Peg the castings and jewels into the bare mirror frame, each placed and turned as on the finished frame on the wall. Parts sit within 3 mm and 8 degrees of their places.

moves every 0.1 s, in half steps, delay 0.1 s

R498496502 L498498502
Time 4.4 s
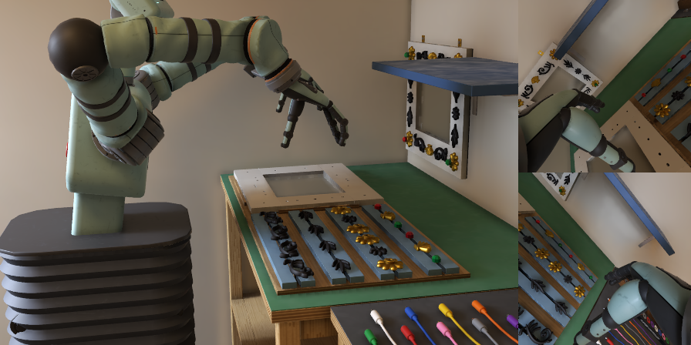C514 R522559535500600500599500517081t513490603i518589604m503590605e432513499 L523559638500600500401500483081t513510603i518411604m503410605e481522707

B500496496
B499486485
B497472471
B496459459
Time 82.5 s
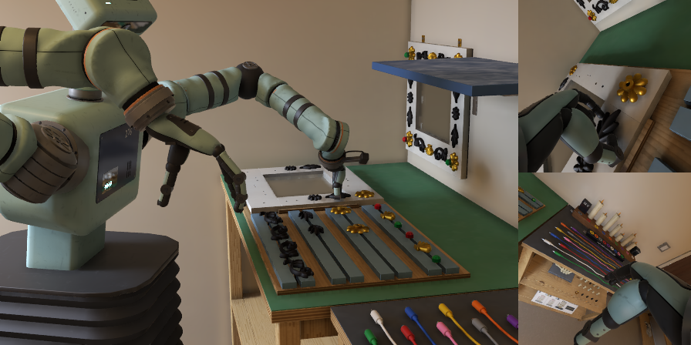C514 R480559447500600500598500479081t513490603i518589604m503590605e383513446 L546618645500600500484500401021t514484591i514439592m505463554e491545668

Lm500501502
Li499498500
Li500498500
Lm500500501
Lt499500500
hold
L498494502
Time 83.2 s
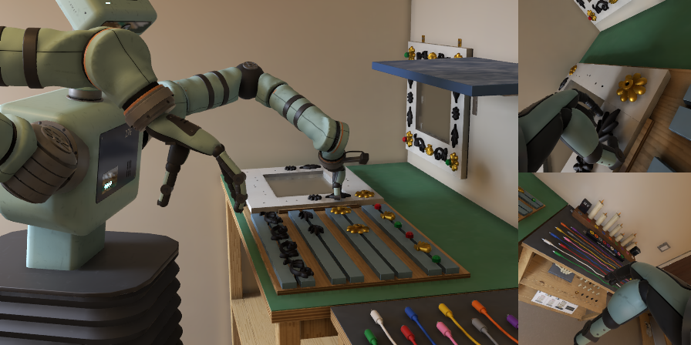C514 R480559447500600500598500479081t513490603i518589604m503590605e383513446 L546618645500600500484500401024t514486591i513435591m505464556e491545668

L498480500
L501464494500502500500m500500506
L510456469500514500500t500497499i500503499m500500505
L521456439500526500500t500499500i500501500m500500505
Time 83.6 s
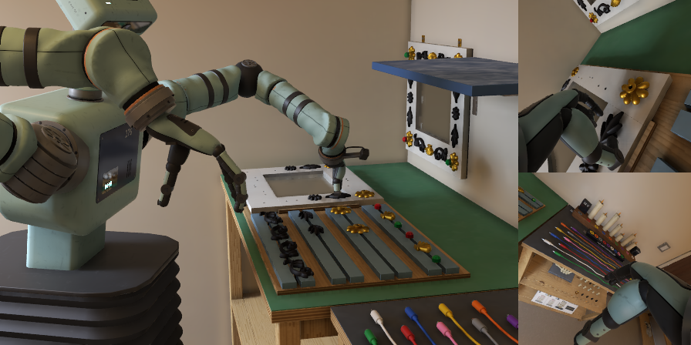C514 R480559448500600500598500479081t513490603i518589604m503590605e383513446 L547614644500600500483500401024t513486591i513435591m505464558e491543668

L528470412500534500500t500498500i500502500m500500501
L535486399500540500500t501500500i500500501m500500501e542500445
L538494395500544500500e540508445
L536496393498544498500t500501500
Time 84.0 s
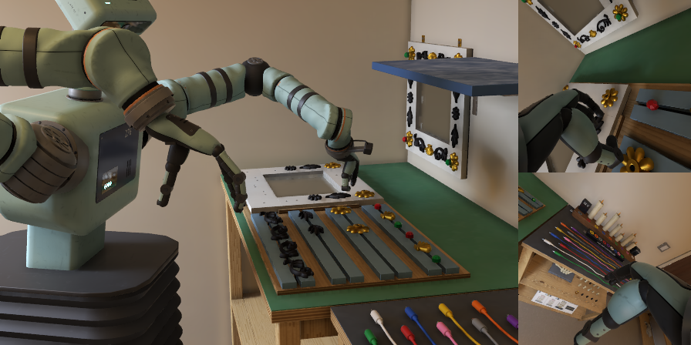C514 R480559447500600500598500479081t513490603i518589604m503590605e383513446 L553608627499600500459500409021t513484591i514437591m505464562e497542659

L536498393498544498500
L536498395498544500500
L536498395498544500500
L538498395498544498500
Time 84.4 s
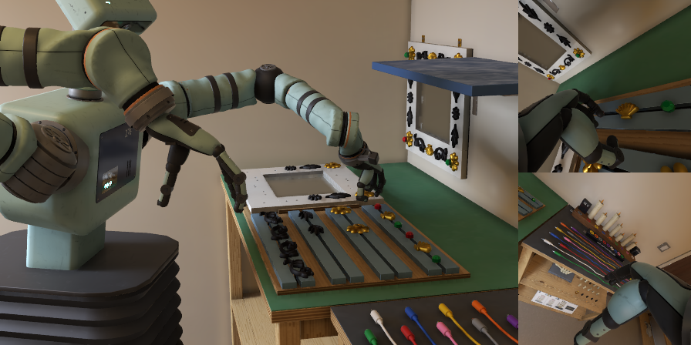C514 R480559447500600500598500479081t513490603i518589604m503590605e383513446 L561608603499600500431499427022t513485591i514437592m505464562e505546646

L538498395498544498500
L538498395498544498500
L538500395498544498500
L535502397498544498500
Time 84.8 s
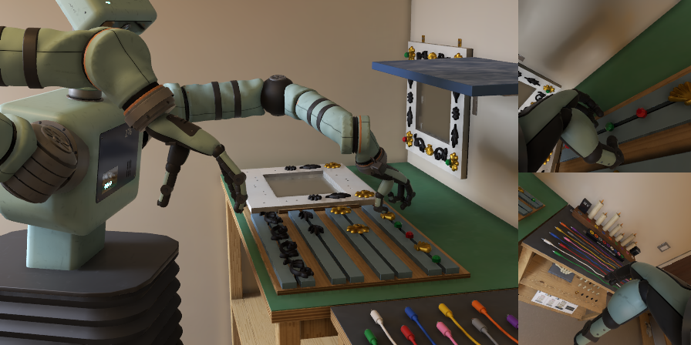C514 R480559447500600500598500479081t513490603i518589604m503590605e383513446 L569608579499600500411499454022t513485591i514437592m505464562e510551631

L533508407498540498500
L528516422498532498500
L515524454498520498500
L506528483498510498500
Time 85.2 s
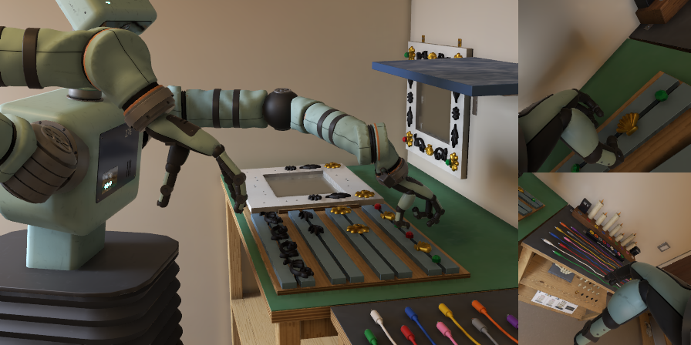C514 R480559447500600500598500479081t513490603i518589604m503590605e383513447 L577611556499600501401499483022t513485591i514437592m505464562e511558613

L502518500
L499504504
hold
hold
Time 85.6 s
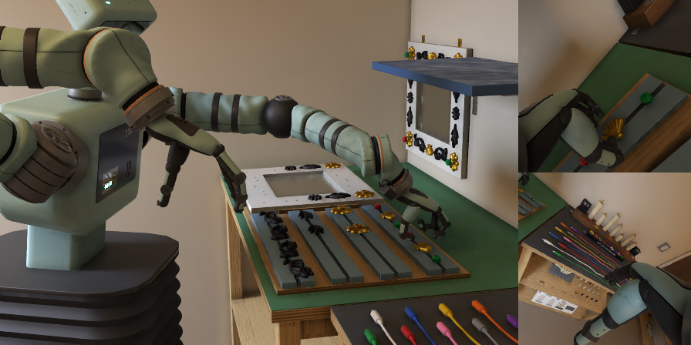C514 R480559447500600500598500479081t513490603i518589604m503590605e383513447 L578615555500600500401500486022t513485591i514437592m505464562e511560613

L498506502
L498516502
L498518502
L497516504
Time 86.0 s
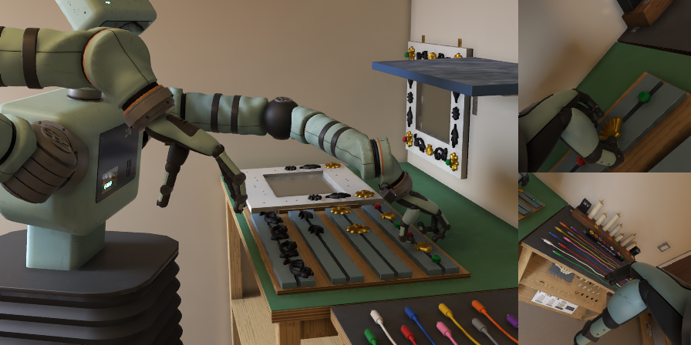C514 R480559447500600500598500479081t513490603i518589604m503590605e383513446 L577617555500600500401500486022t513485591i514437592m505464562e511561613

L499512504
L500510502
hold
L496504501
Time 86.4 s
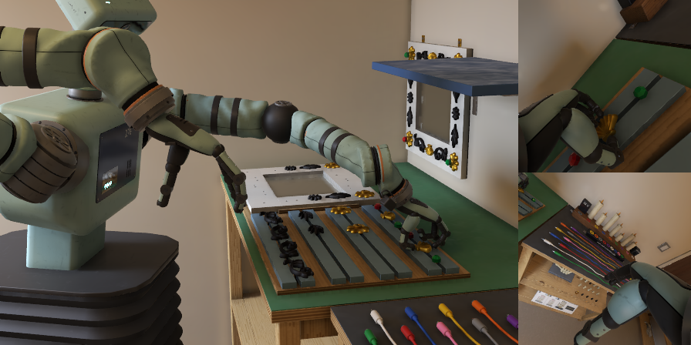C514 R480559447500600500598500479081t513490603i518589604m503590605e383513446 L578620555500600500401500485022t513485590i514437591m505464562e510563612

hold
Lt500498500i500502501
Lt501496500i501504501
hold
Lt501496500i501504500
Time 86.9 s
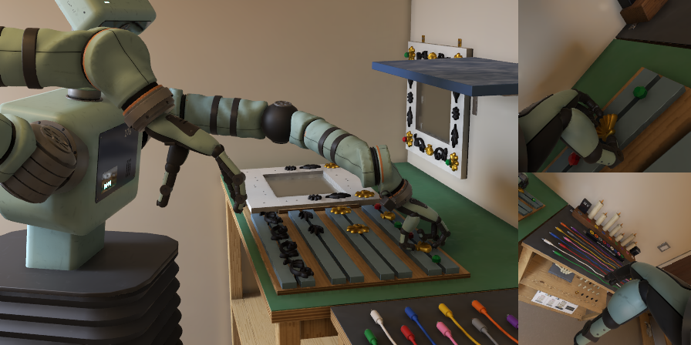C514 R480559447500600500598500479081t513490603i518589604m503590605e383513446 L578620555501600500401501485019t514483590i514438591m505464562e510563612

Li500504501
Lt500499501i500504501
Lt500502500i500500501
Lt500499499i500502499m500500499
Lt500496499i500504499m500500497
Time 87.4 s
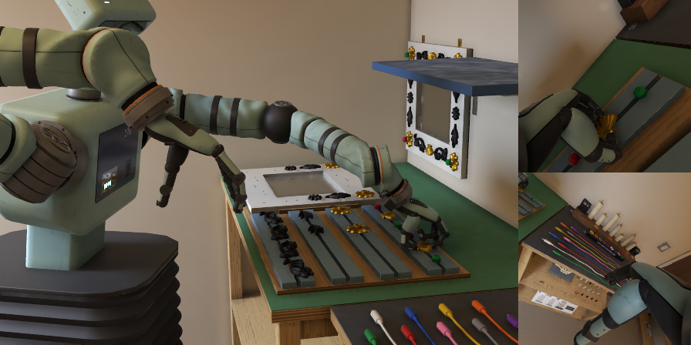C514 R480559447500600500598500479081t513490603i518589604m503590605e383513446 L578620555501600500401501485016t514481590i514441591m505464562e510563612

Lt501494499i501506499
Lm500500497
L498502502t501494499i501507499m500500497
L498500502
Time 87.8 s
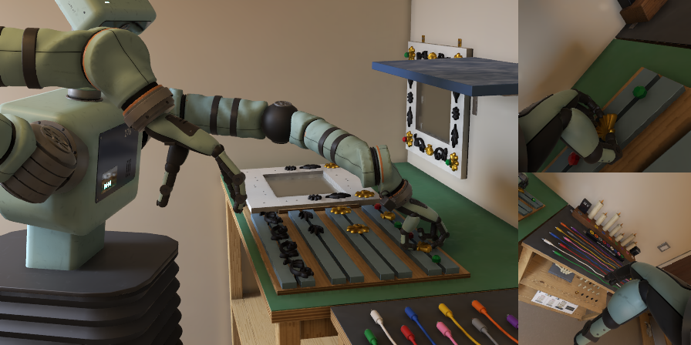C514 R480559447500600500598500479081t513490603i518589604m503590605e383513446 L578620555501600500401501485016t514481590i514441591m505464559e510563612

L498498502
Lt501493498i501507498m500500497
L498496502
L496492501
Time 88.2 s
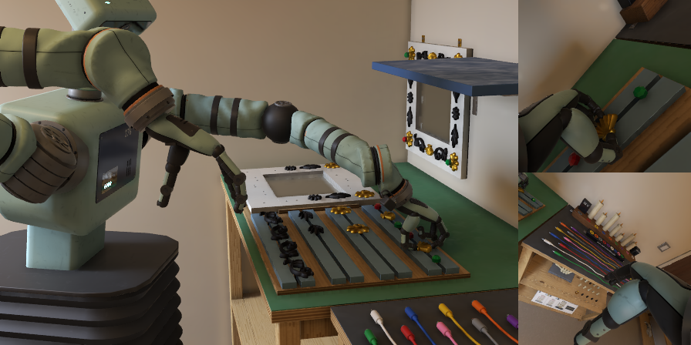C514 R480559447500600500598500479081t513490603i518589604m503590605e383513446 L578620555500600500401500485016t514481591i514441591m505464557e510563612

L498488502t500493498m500499498
L498488502
hold
L497494504
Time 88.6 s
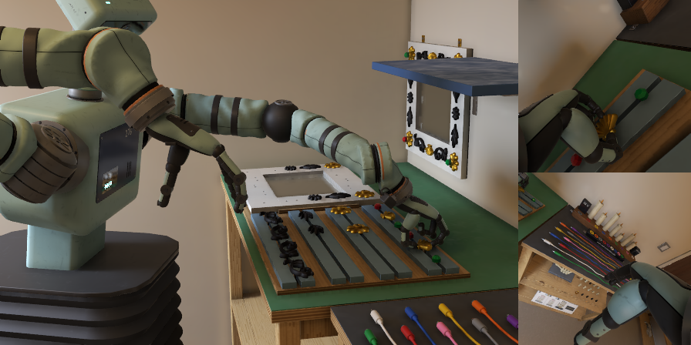C514 R480559447500600500598500479081t513490603i518589604m503590605e383513446 L578618555500600500401500486016t514481591i514441591m505463554e510562612

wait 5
L497498504
hold
hold
hold
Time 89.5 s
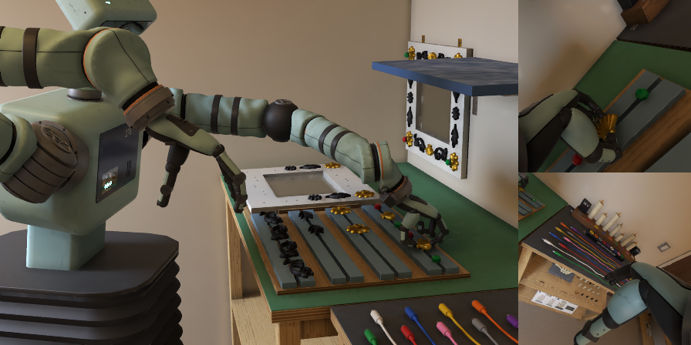C514 R480559447500600500598500479081t513490603i518589604m503590605e383513446 L577618555500600500401500486016t514481591i514441591m505463553e510562613

L499478504e502484498
L498458512
L489452545
L484454580
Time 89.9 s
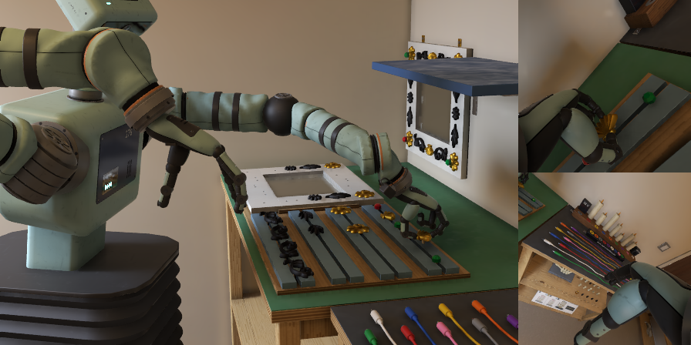C514 R480559447500600500598500479081t513490603i518589604m503590605e383513447 L577613557500600500401500486016t514481591i514441591m505463553e511559614

L481470606
L480488620
L479496624
L477498624e461486602
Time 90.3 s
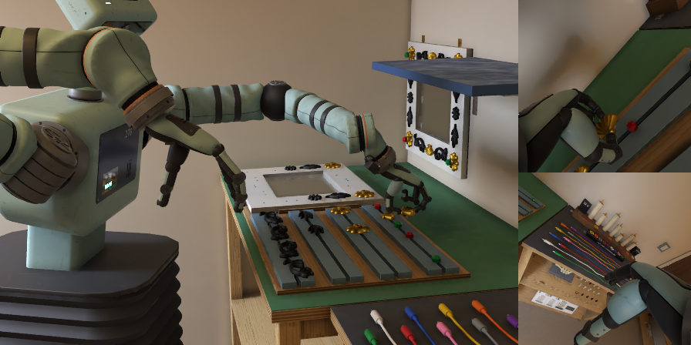C514 R480558447500600500598500479081t513490603i518589604m503590605e383513447 L574608581501600500401501486016t514481591i514441591m505463553e509554636

L477498624e454484597
L477498624500500500500e449486590
L477500624
L477498622
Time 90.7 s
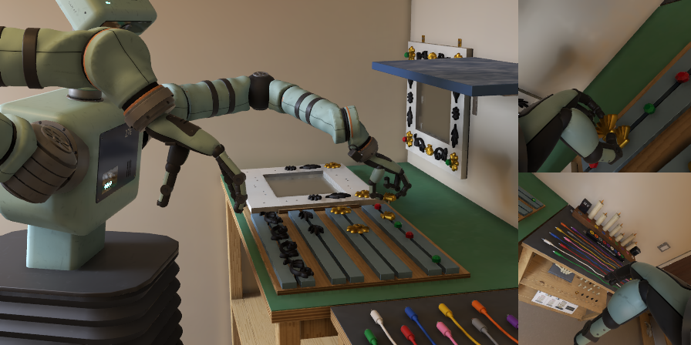C514 R480559447500600500598500479081t513490603i518589604m503590605e383513446 L569608608501600500401501486016t514481591i514441591m505463553e499551658

L477498622
L477498622
L477496622500500500500
L477496622
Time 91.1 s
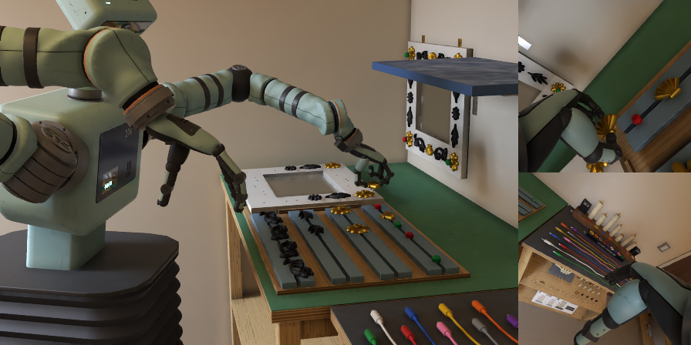C514 R480558448500600500598500479081t513490603i518589604m503590605e383513446 L565608635501600500401501486016t514481591i514441591m505463553e485547674

L478498620
L480498620
L480498620
L478498620
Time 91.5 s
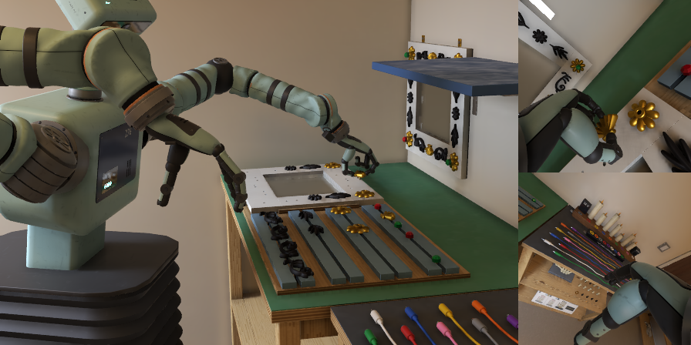C514 R480558448500600500598500479081t513490603i518589604m503590605e383513446 L561608665501600499401501486016t514481591i514441591m505463553e469542684

L477506612500502500500
L481516596
L488526561502500498500
L495530525
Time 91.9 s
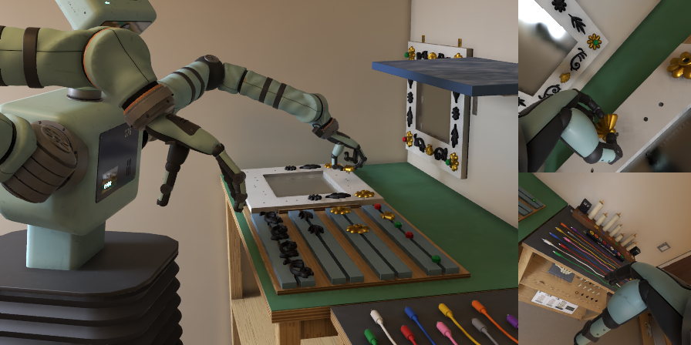C514 R480558448500600500598500479081t513490603i518589604m503590605e383513446 L557612685502600499401501486016t514481591i514441591m505463553e465542686

L499518506
L498502500500500500500
hold
hold
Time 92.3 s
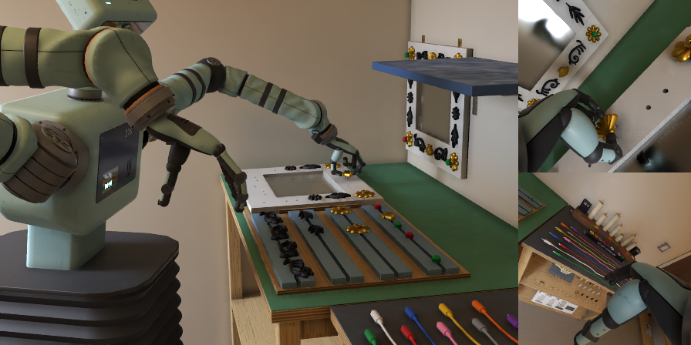C514 R480559448500600500598500479081t513490603i518589604m503590605e384513446 L557615686502600499401502486016t514481591i514441591m505463553e465543686

hold
hold
L499498496
hold
L498496498
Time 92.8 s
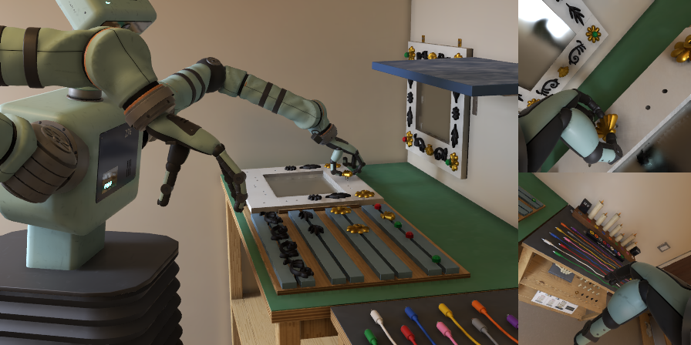C514 R480558448500600500598500479081t513490603i518589604m503590605e383513446 L557615686502600500401502486016t514481591i514441591m505463553e465543686

hold
hold
L500498498
L502500498502500502500
hold
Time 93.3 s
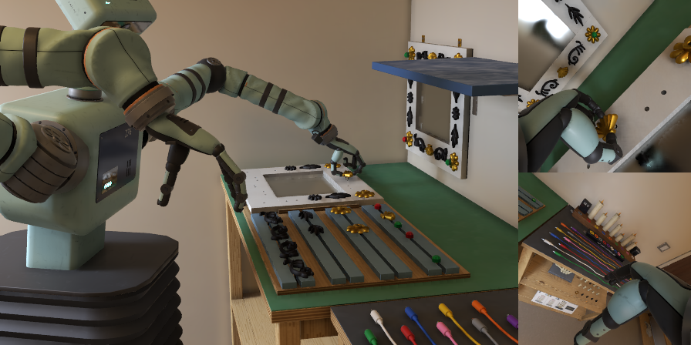C514 R480558448500600500598500479081t513490603i518589604m503590605e383513446 L558615686501600500401501486016t514481591i514441591m505463553e466543686

L498500500
L498502500
L498504500
hold
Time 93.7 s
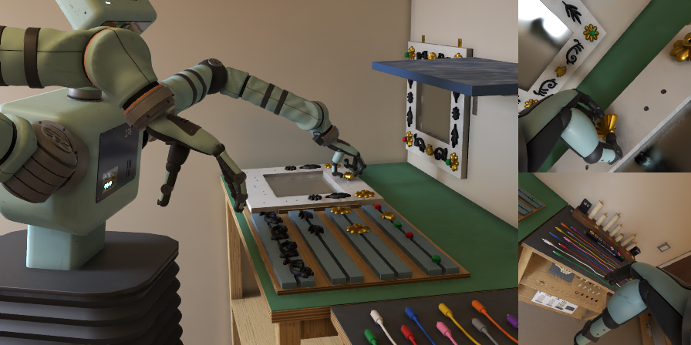C514 R480558448500600500598500479081t513490603i518589604m503590605e383513446 L558616686500600500401501486016t514481591i514441591m505463553e466544686

L498500500
hold
hold
L498502500
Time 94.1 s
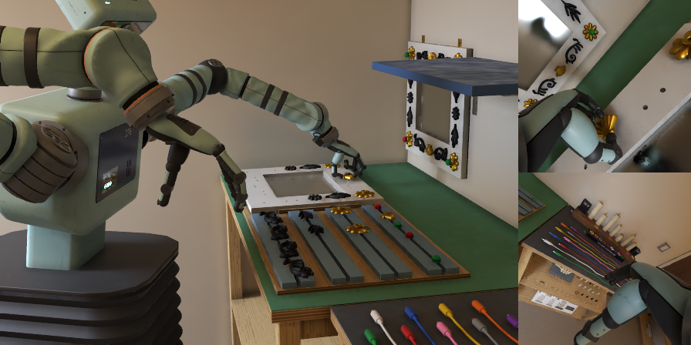C514 R480558448500600500598500479081t513490603i518589604m503590605e384513446 L558616686500600500401500486016t514481591i514441591m505463553e467544686

L498508500t500495498i501505498
Lt500498499i500502499
Lt500501500i500499500
Lt500502500
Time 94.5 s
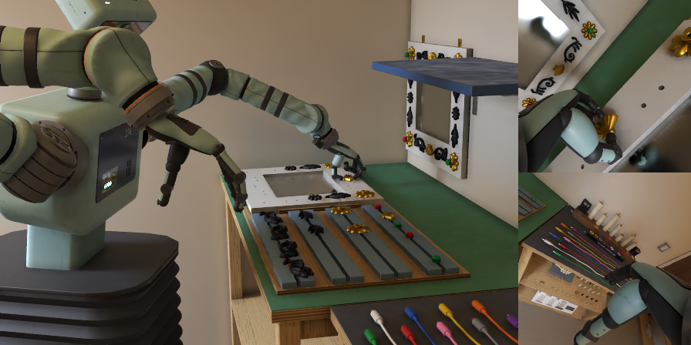C514 R480558448500600500598500479081t513490603i518589604m503590605e384513446 L558618686501600500401501486016t514481591i514441591m505463553e467544686

Lt500503500i500498500
Lt500503500i500497500
Li500496500m500501502
hold
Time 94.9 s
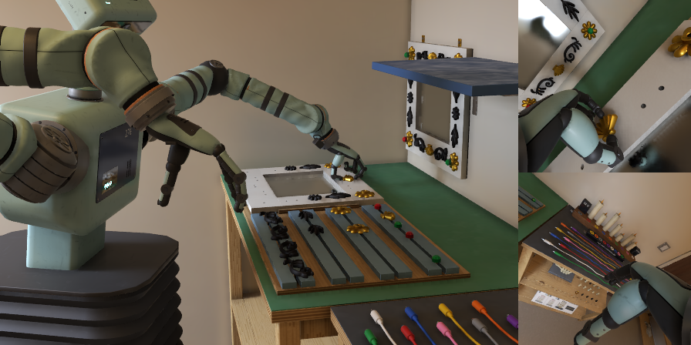C514 R480558448500600500598500479081t513490603i518589604m503590605e383513446 L558618686501600500401501486021t514484591i514438591m505463554e467544686

Lt500501500m500500502
hold
hold
L498476500
L498458500
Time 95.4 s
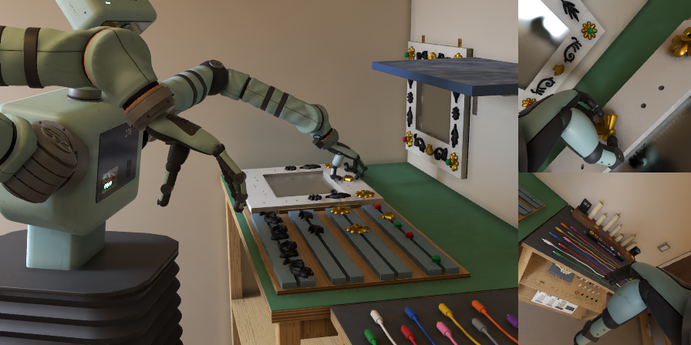C514 R480558448500600500598500479081t513490603i518589604m503590605e383513446 L558616686500600500401500486023t514485591i514436591m505463556e466544686

L498452500m500500503
L498456498i499500500m500500504
L498472500m500500505
L498488500m500500504
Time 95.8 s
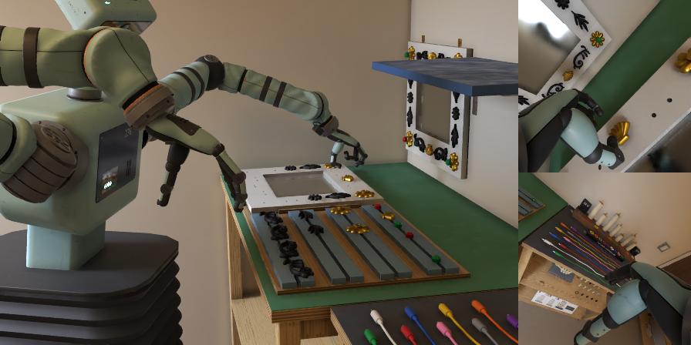C514 R480558448500600500598500479081t513490603i518589604m503590605e383513446 L558608686500600500401500486023t514485591i514436591m505463559e465541686

hold
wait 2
Lt500501503i500497505m500500504
Lt501507510i501489511m499497519
Lt501517513i504481513m499478537
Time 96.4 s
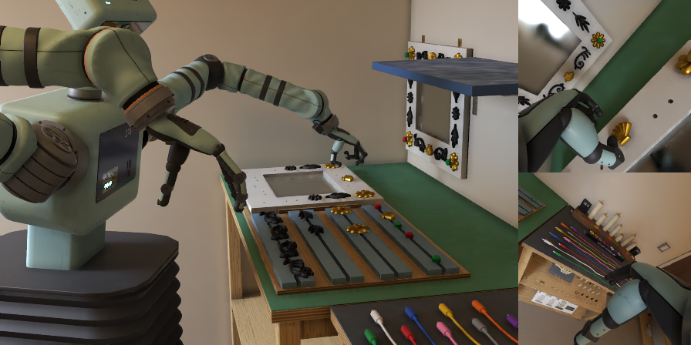C514 R480558448500600500598500479081t513490603i518589604m503590605e383513446 L558608686500600500401501486025t514486592i513434595m505463564e464541686

Lt500522509i506480507m500457537
Lt500518503i505489502m501455523
Lt498509500i503496500m501467507
Lt499504499i502498499m501483500
